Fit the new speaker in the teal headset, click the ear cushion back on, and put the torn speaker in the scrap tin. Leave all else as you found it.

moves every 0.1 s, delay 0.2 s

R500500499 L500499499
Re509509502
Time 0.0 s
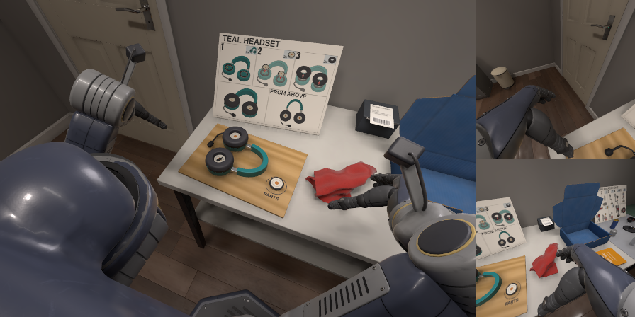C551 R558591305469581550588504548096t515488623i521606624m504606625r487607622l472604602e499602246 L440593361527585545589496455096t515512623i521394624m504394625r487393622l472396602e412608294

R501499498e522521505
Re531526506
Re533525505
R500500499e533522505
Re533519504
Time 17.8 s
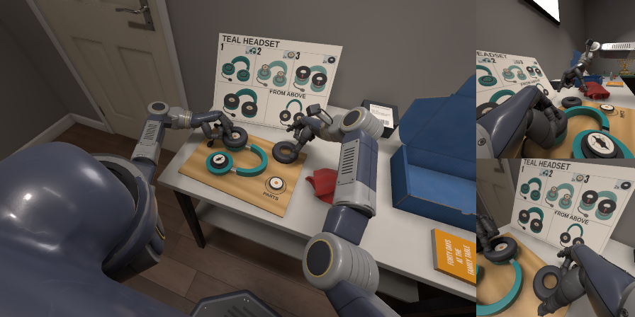C550 R543627373450587502509502600072t515488623i515606624m506544580r490540566l479539560e544601275 L494629380568563464427554458000t521456580i517452624m506456574r490460566l478462560e438616314

Rm500500497 Li502512495
R495500499501498499500t500510502i500495502e495498501
R478498496502492496500t500516501i500489502 Li502513495
R463497492502487492500t500515499i500489501 Li503514494
R457497490503486491500t500510494i500488496 Li502513495
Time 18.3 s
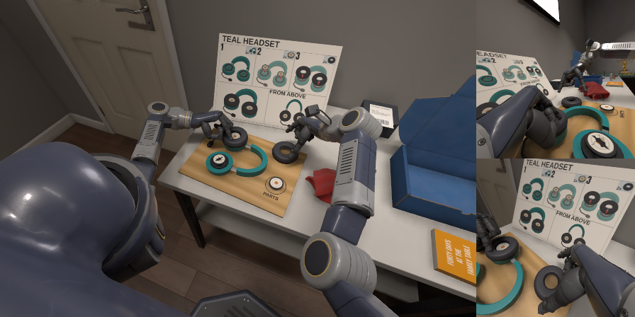C550 R539627372452588501503501600060t515497625i515600625m506544575r490540566l479539560e541601275 L494629380568564464427554458000t521456580i517452624m506456574r490460566l478462560e438616314

R457496491503486491500t500510488i500490491
R457496491503485491500t501510485i501487483 Li501512495
R457496490503485491500t501507496i500496498m500500499
R458496489503485491500t500499500i500501499m500500499
R458496489503485492500t499500498i500500499
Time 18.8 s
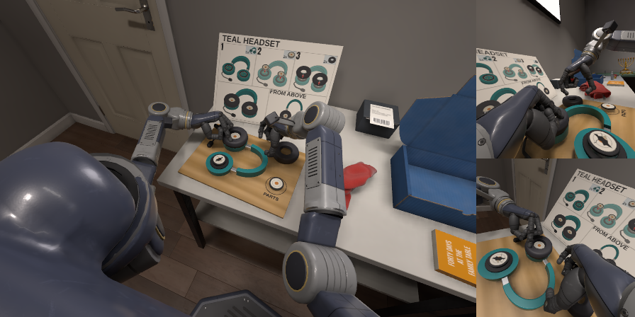C551 R516625367470595495475497597032t516515611i516580613m506544574r490540566l479539560e533602271 L494630380568564464427553457000t521456580i525456624m506456574r490460566l478462560e438616313

R457496490503486492500t500505496i501492495m500500499r500500499l500500499
R458497490503486491500t500511495i501488495m500500497r500500497l500500497
R460498490503485491500t500498500i500502499m500500499r499500500l500500499 Li495508496
R465501491503487493500t499496501i499503500m500500501r500500501l500500501
R478509494502493496500t500494499i499506498m500500503r500500502 Li494508496
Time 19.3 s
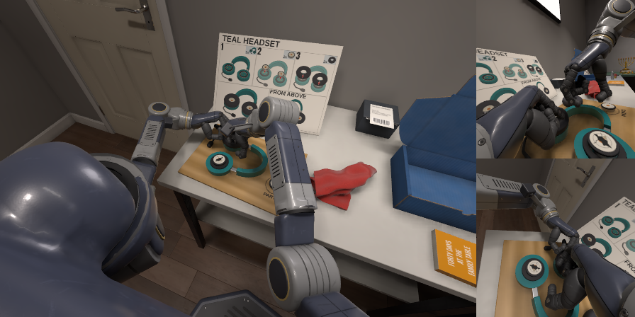C551 R493624362488599494448499585023t516521609i516574611m506544572r490540564l479539558e526599271 L494630380568564464427553457000t521456580i525456624m506456574r490460566l478462560e438616313

R489514496500497498500t500501500i500498499m500500501r501500500 Li496508496
R497510498t500507499i501492498m500500497r500500497l500501498 Li496509496
Rt500499500i500501500m500500501r499500500l500500501 Li496508496
Rt500502499i500499499m500500499r499500500l501500500 Li499509496
R500501501t501496498i500505498m500500502r500500502l500500501 Li501508497
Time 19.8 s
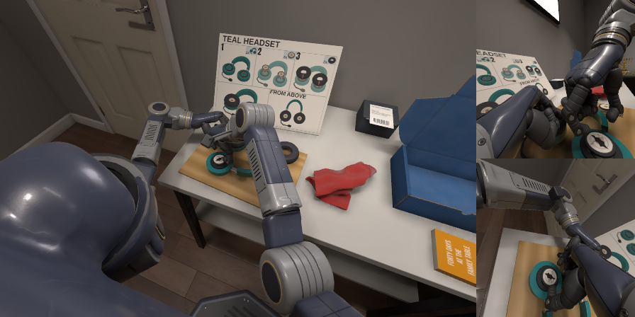C550 R487628360493600495442500581024t515519609i516574610m506544572r490540564l478539558e524598271 L495629379568564463427554458000t521456580i518453624m506456574r490460566l478462560e438616314

Ri500502498
hold
R500500501
R500500502 Li500507497
R500500501
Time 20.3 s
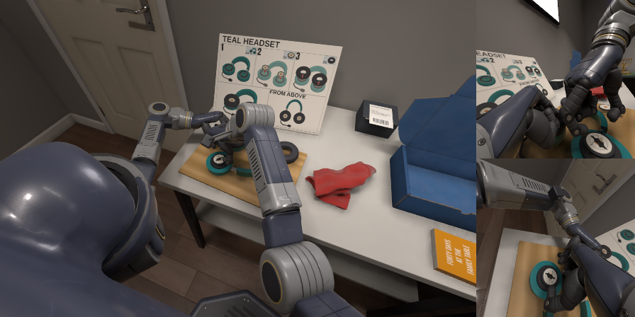C550 R487628361493600495442500582030t516516607i516578608m506544574r490540566l478539559e524598272 L495629379568563463427554458000t521456580i517454624m506456574r490460566l478462560e438616315

hold
R500500500 Li501508496
hold
R500507501 Li500507496
R499516501
R499517500 Li499505497
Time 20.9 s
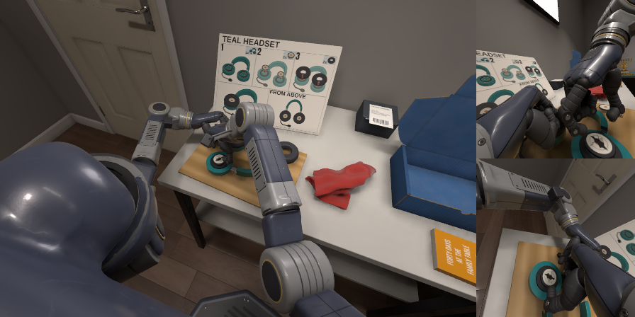C550 R487628361493600495442500582030t516515607i516578608m506544574r490540566l478539559e524598272 L495629379568563463427554458000t521456580i518454624m506456574r490460566l478462560e438616314

R500513500501500501500
R500510500 Li500507497
R500509500 Li499506497
R500506501 Li500507497
Li499507497
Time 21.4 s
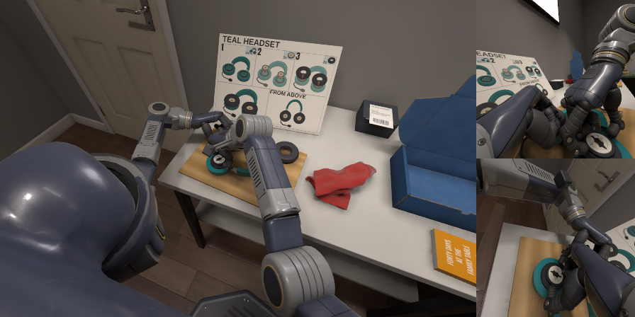C550 R486636361492600496442499582030t516515607i516578608m506544574r490540566l478539559e525601271 L494629379568563463427554458000t521456580i517452624m506456574r490460566l478462560e438616315

Rt499500500 Li500508497
R501501500t499502500i500499500 Li500507497
Rt501510499i501490500 Li500509497
Rt500502500i500498500
Rt501505499i501495498m500500498r500500498l501500498 Li501510496
Rt500508498i501492496m500500497r500500497 Li500508497
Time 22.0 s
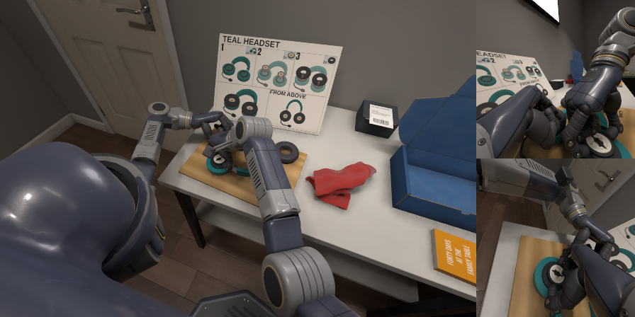C550 R486637361492600496442499582025t516520607i516575608m506544574r490540566l478539559e525601270 L494629379568563463427554458000t521456580i517452625m506456574r490460566l478462560e439616314

Rt501510497i502490496m500500497l501500497
Ri502489497m500500497r500500497
R500500500t501510498m500500497r500500497l501500498 Li500507497
Rt500509498m500500497r500500497l500500498 L501510500
Rm500500497r500500497l500500498
hold
Rm500500497r500501497l500501498
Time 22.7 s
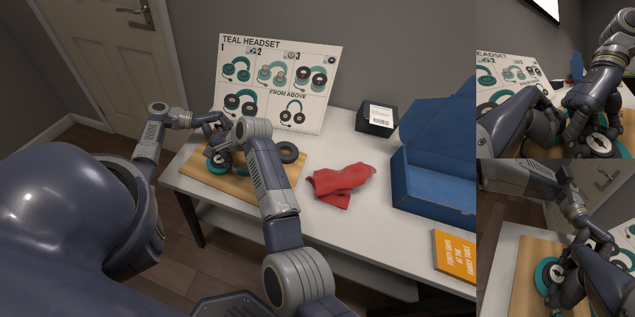C550 R487637361492600496442499582023t516521606i517575607m506544567r490540560l479540554e525601270 L494629380568563464427554458000t521456580i517452624m506456574r490460566l478462560e439616314

R500499500 Li500508497
R500498500m500500497l500501498
R500496500m500501498r499501499 Li500507497
R500492500
R500489500
R500491499t501511497i501490497r500502499l500501499
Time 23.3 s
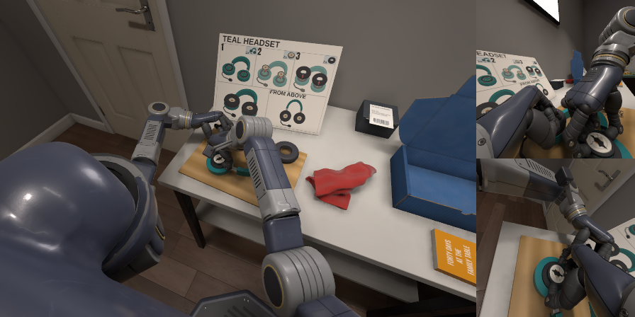C550 R486636361492600495442499582023t516521606i517573607m506544563r490541557l478541552e525600270 L494629380568563464427554458000t521456580i517453624m506456574r490460566l478462560e438616314

R500491500
R500491500 Li499505498
R501494500
hold
Li499505498
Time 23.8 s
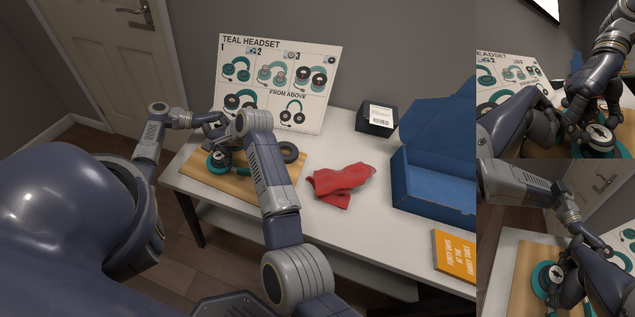C550 R486630361492600496442499582023t516521607i517573607m506545563r490543556l478542551e524599271 L494629380568564464427554458000t521456580i517453624m506456574r490460566l478462560e438616314

R500500500
Li499505498
Li499504498
hold
R501500499
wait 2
R517495486499494500500e501510494 L501507499
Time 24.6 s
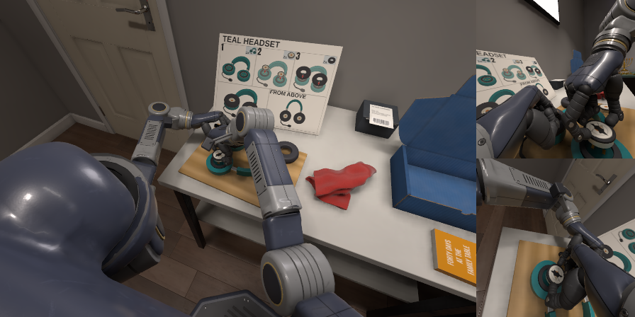C550 R487630361492600496442499582023t516521607i517573607m506545563r490543556l478542551e524599271 L494629380568564464427554458000t521456580i517453624m506456574r490460566l478462560e438616314

R533490473499488500500 L501505499
R540493467500486500500t501510497i501490498
R540500466499486500500i501491498 L500505499
R538511467498485500500t501509497
R535520471499486500500
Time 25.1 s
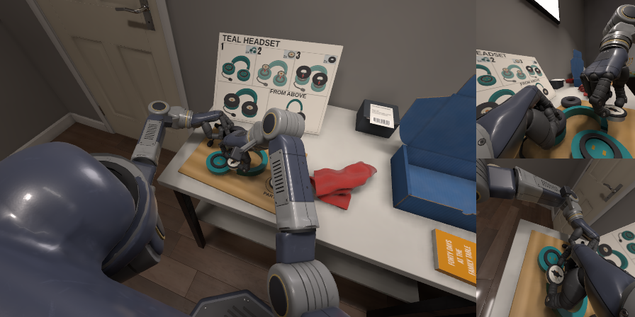C550 R502628347493600494428499569023t516521607i516573608m506545563r490543556l478542551e529609265 L495629379568564464427553458000t521456580i517454624m506456574r490460566l478462560e438616314

R525527479499490500500 Li499502499
R513529488499495500500 Li498502499
R505523495 Li498501499
R501514498t501507498i501493498 Li498501499
Rt500502499i500498499 Li498500499
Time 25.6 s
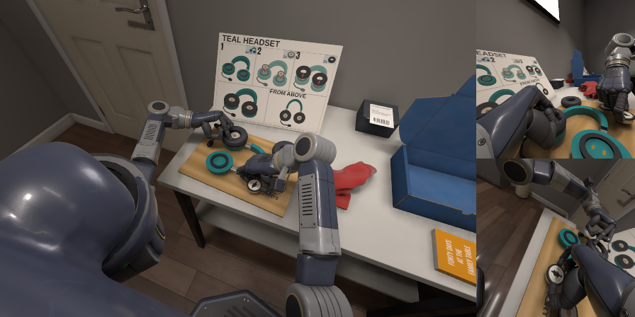C550 R514640338494600492418500557023t516521607i516573608m506545563r490543556l478542551e535617259 L494629379568564464427553458000t521456580i517454624m506456574r490460566l478462560e438616314

Rt500499500i500501500
Rt500498500i500502500 Li497499500
Rt498497500i499504500
Rt499495501i499505501 Li497498500
Rt500496501i499504501m500499505r500498503l500498504 Li496498500
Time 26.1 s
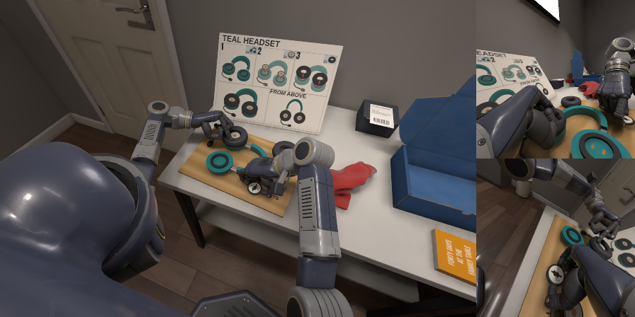C550 R514642338494600492418500557026t516519607i516575607m506545563r490543556l478542551e536617258 L494629379568564464427553458000t521456580i517453624m506456574r490460566l478462560e438616314

Rm500498507r500499503l500499503 Li497498500
Rm500499507r500498506l501498506
Rm500500506r500499504l501500503 Li496497500
Rl500500503
Rr500500502l500500502 Li496496500
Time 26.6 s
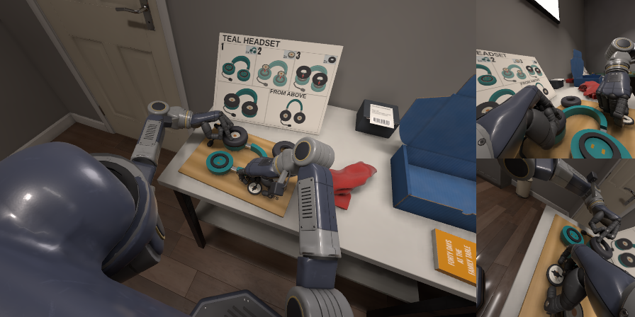C550 R514642338494600492418500557031t516515608i516579608m506543571r490541562l478540556e536617258 L494629379568564464427553458000t521456580i517452624m506456574r490460566l478462560e438616314

Rm500500501r500500502 Li496496500
R502498500500499500500r500500502 Li496495500
R512485503499496500500m500500501r500500502l501500501
R524473506498493501500 Li495494501
R538474509498490502500l500500501
R543483510498487502500
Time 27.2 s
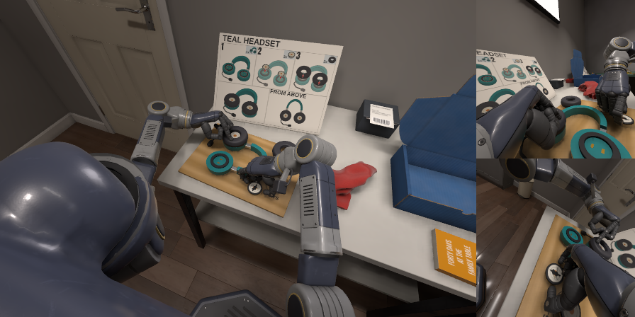C550 R517637339494599491416500554031t516515608i516579608m506543574r490541565l479540559e538613264 L494629379568564463427553458000t521456580i517452625m506456574r490460566l478462560e438616314

R529492507498491501500r500499501 Li495493501
R510497502
Li495492501
hold
R500503500
